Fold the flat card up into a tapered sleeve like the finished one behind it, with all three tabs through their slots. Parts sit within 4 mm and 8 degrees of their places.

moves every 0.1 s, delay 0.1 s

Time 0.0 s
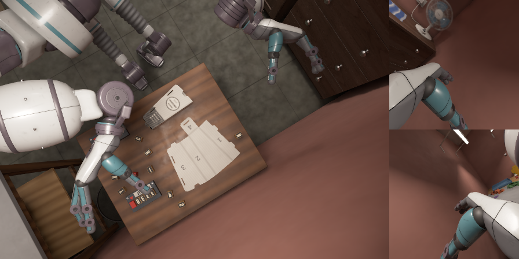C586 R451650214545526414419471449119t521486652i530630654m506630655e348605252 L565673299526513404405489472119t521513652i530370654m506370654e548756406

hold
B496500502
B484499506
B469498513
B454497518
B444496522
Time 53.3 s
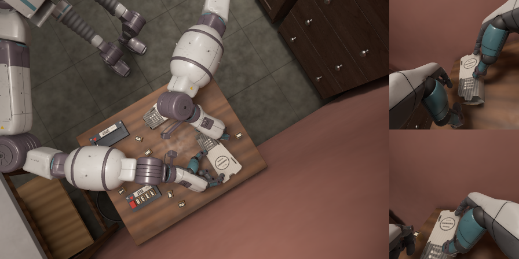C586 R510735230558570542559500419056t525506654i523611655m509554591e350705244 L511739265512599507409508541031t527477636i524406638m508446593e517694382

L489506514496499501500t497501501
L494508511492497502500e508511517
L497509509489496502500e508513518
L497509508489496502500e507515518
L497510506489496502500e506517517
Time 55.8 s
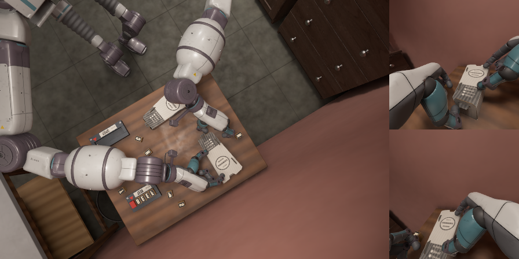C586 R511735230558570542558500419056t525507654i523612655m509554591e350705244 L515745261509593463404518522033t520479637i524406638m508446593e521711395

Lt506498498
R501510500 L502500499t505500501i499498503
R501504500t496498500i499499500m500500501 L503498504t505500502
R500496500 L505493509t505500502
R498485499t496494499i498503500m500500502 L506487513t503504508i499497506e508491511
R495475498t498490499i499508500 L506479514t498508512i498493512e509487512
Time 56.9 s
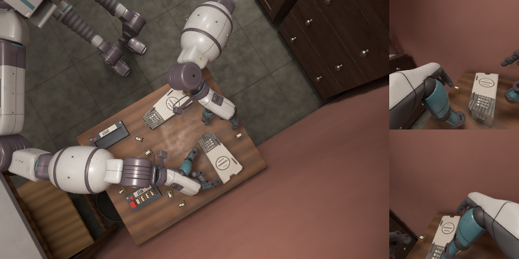C586 R503720230558570542558500419082t521488653i521628653m509554593e344699244 L519730269509592463404518521055t523493653i521389654m508446593e526704402

R474476505 L503475513t498513500i500490500e506488509
R474477506 L504474512t497512499i500492500e506487509
R474479507 L503476512t499510499i500491499e505488508
R478483507 L502479510e504490506
R483489505 L502485507e503492505
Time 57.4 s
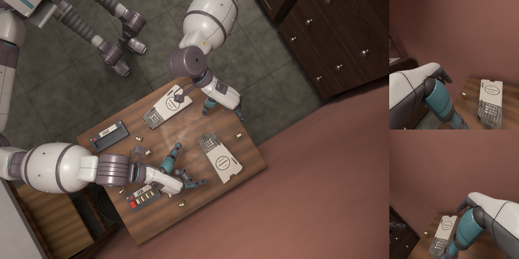C586 R489708234558570541558500419085t521486652i522629653m509554593e331693245 L521717276509593463404517521083t521513652i521373653m508446593e529697407

R491495503 L502493503
hold
L500501500
hold
hold
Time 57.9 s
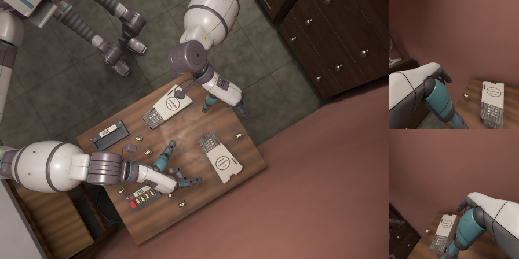C586 R486706235557570542559501419085t521486652i522629653m509554593e327691246 L521714277509593463404517521085t522514652i521372653m508446593e530695408

hold
hold
R499499500 L499500500
hold
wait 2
R500500500
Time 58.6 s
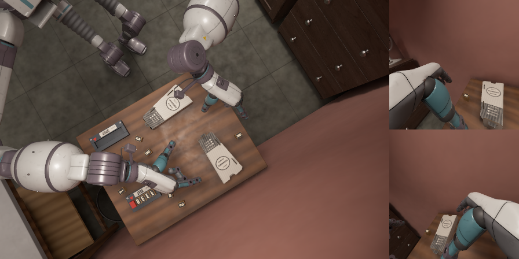C586 R486705235557570542559501419085t521486652i522629653m509554593e327691246 L521714277509593463404517521085t522514652i521372653m508446593e530695408

hold
hold
hold
hold
hold
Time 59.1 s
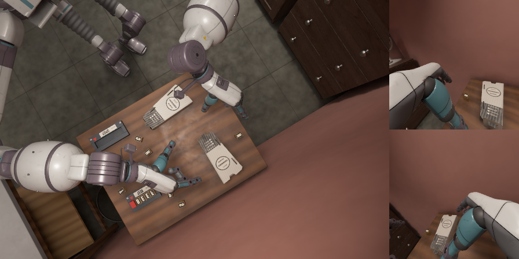C586 R486705235557570542559501419085t521486652i522629653m509554593e327691246 L521714277509593463404517521085t522514652i521372653m508446593e530695408

hold
hold
hold
hold
hold
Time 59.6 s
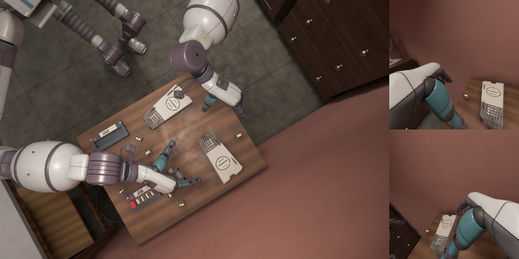C586 R486705235557570542559501419085t521486652i522629653m509554593e327691246 L521714277509593463404517521085t522514652i521372653m508446593e530695408

done
